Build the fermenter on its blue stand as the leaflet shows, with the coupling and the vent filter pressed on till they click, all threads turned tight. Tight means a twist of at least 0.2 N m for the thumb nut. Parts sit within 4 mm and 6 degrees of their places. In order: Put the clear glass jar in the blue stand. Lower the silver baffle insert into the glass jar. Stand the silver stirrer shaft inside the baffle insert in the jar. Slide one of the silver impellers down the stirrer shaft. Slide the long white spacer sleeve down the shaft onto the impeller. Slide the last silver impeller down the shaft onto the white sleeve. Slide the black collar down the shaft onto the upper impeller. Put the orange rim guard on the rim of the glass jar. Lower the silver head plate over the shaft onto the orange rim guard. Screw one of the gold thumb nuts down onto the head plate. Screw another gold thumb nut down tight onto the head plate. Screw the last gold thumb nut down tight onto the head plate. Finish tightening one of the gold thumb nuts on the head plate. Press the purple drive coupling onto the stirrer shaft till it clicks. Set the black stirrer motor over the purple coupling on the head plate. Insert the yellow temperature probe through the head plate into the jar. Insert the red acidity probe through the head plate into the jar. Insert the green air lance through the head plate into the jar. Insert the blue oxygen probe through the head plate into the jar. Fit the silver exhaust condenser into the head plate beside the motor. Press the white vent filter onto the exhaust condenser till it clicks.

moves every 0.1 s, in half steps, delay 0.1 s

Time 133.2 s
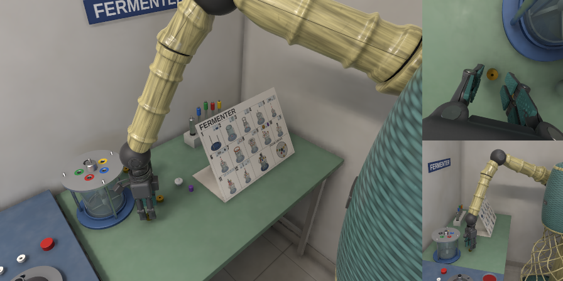C537 R441685405501600499489501599043e500523413

R498538496
R499528498
R500512500
hold
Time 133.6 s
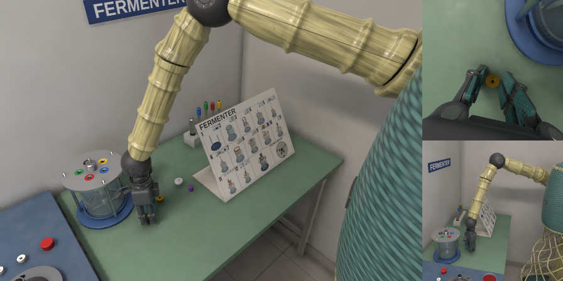C537 R441692404501600499489501599037e498528413

R500500500
R499500498501500502462
hold
hold
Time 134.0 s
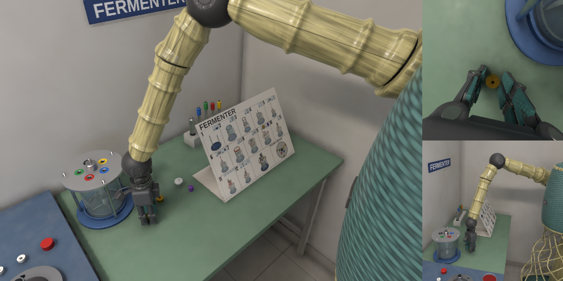C537 R441692404500600500489500599026e498529412

hold
hold
hold
R498478501500498500500
R496452502500494500500
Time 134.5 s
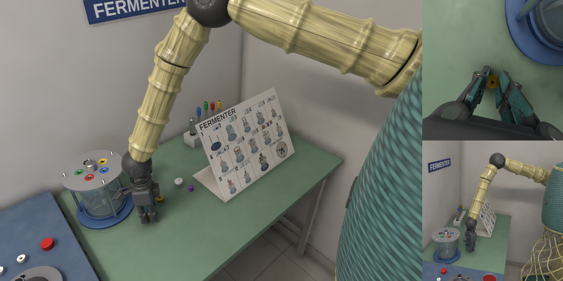C537 R441692404500600500489500599022e498528412

R494422501500490500500
R491400500499486498500e534434519
R487382500499482498500e544426525
R485374501500478500500e550422524
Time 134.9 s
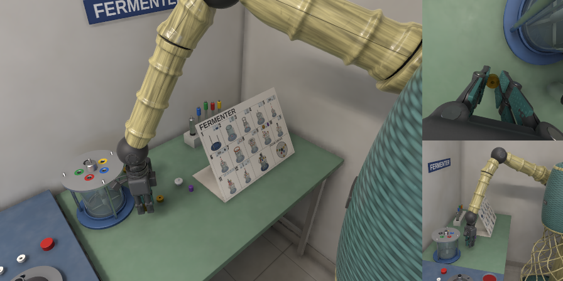C537 R440677405500600500482500598022e503517414

R484370504500476500500
R481374503499474498500
R474390502499466498500
R468414503500456500500
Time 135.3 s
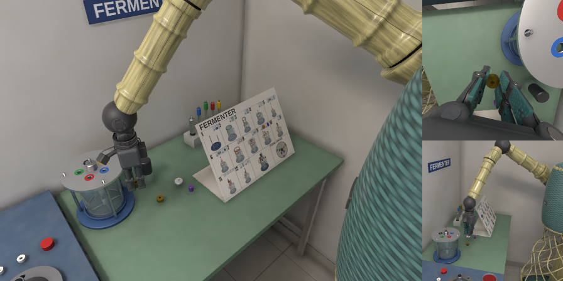C537 R437653405500600500468500595022e513501418

R458444505500442500500
R447464506500430500500
R443480506500426500500
R445484505500424500500e490550534
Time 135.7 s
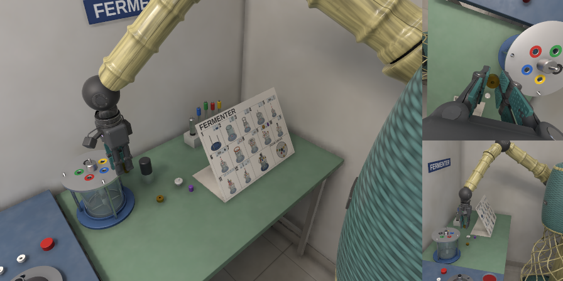C537 R427636406501600500430501571022e517501425

R445484505501424502500e488552530
R445484507501424502500e487550522
R445486507500422500500e485550514
R445488505500422500500e482550509
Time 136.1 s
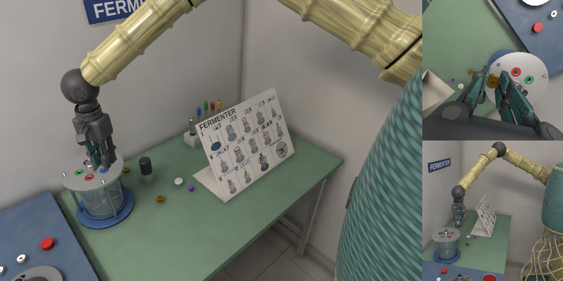C537 R415632407500600500402501522022e515512431

R445490505501422502500e481552507
R445492505501424502500
R445496505500424500500
R446500505500424500500
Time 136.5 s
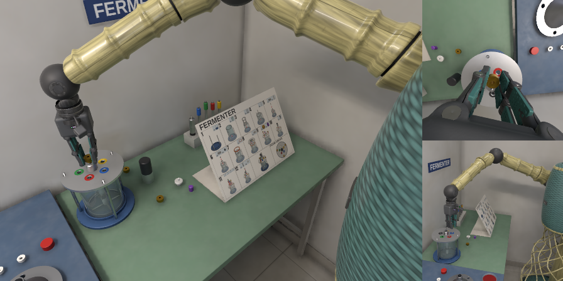C537 R403630409501600500406500465022e510523432

R446502505501422502500
R446504505501422502500
R445516505500422500500e466570472
R446534505500426500500e466578468
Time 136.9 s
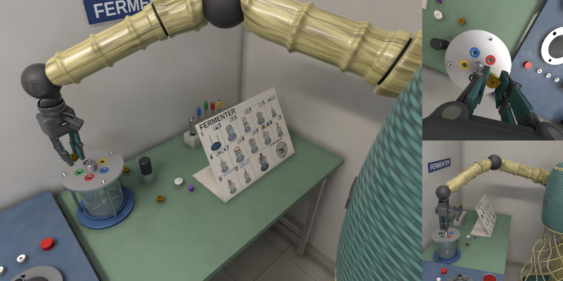C537 R391630410501600500441500419022e504535428

R455548505500438500500
R464548505501450502500
R477534503501466502500
R488520499501482502500
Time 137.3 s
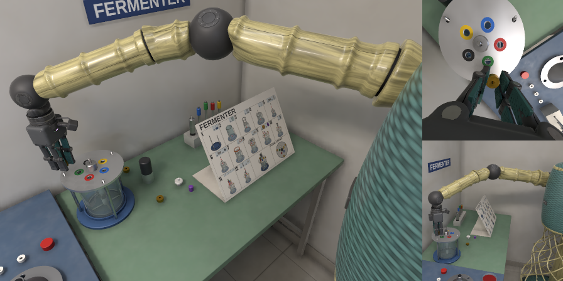C537 R382638411502600499480499402022e497551420

R496508500501492502500
hold
hold
R496508497
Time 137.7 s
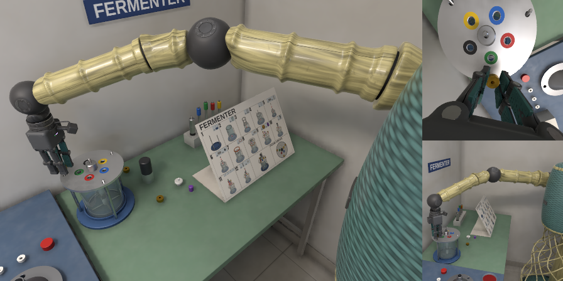C537 R380642412501600499493499400022e496554418

R495518498
R496524497
R498518501
R498520501
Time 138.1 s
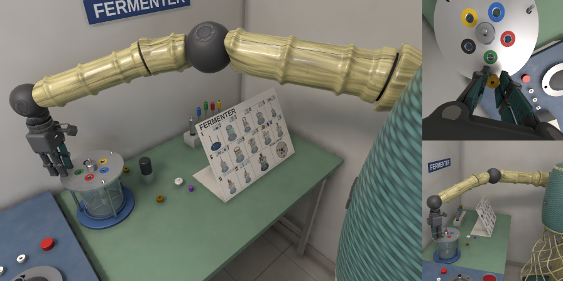C537 R379644411501600499493500400022e495556417

hold
hold
R496506500500544500500
R496506500500588500500e497502495
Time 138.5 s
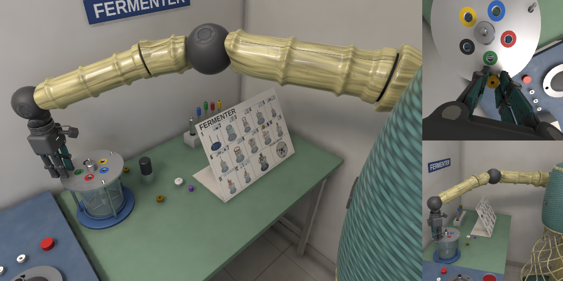C537 R379645411501600499493499400022e495557417

R496506500501606502500
R496506500501606502500
R496506500501608502500
R496506500503608501500
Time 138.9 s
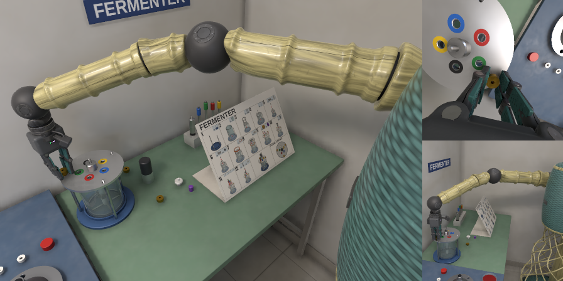C537 R379645411501600499437500422022e494555415

R496506500503608501500
R496506500503608501500
R496506500502608499500
R495504498502608499500
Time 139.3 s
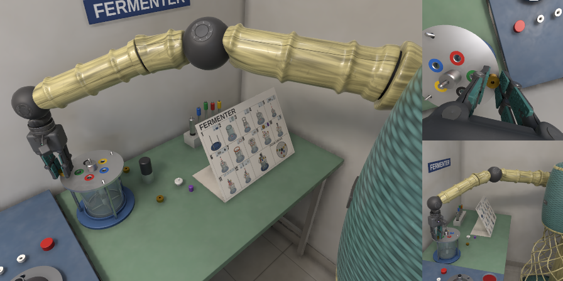C537 R379645411501600499400501500022e494552413

R495504498503608501500
R495504498503608501500
R495504498501606502500e494496487
R495504498501608502500
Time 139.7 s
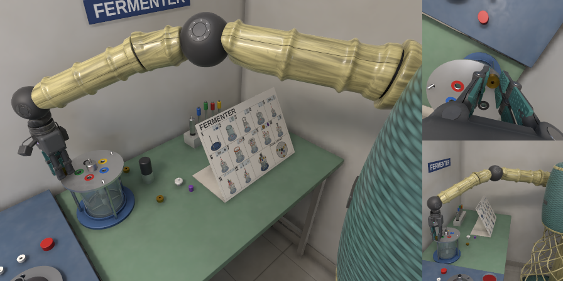C537 R380646411501600499430501571022e493549410

R495504498501608502500
R493504499501608502500
R493504499501608502500e494496487
R493504499503608501500
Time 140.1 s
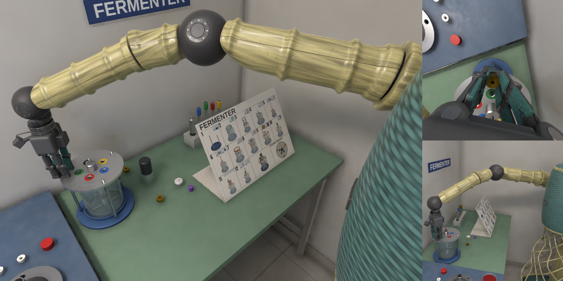C537 R380646411501600499501501600022e492548407

R493504499503608501500
R493504499503608501500
R493502499503608501500
R493502499503608501500
